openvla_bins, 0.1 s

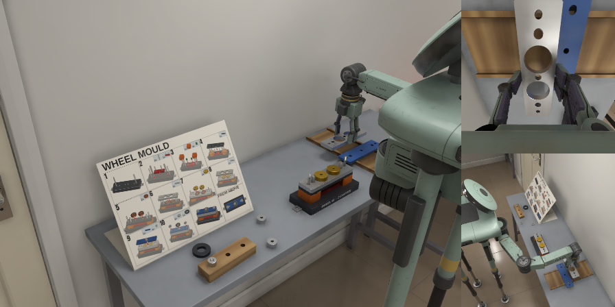R 434 -70 1681, 0 86 51, 62 40 -67, 58. Base. Camera 865, 0 -86 -50

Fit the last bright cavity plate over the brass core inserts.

121 130 110 128 128 128 102 128 128 128
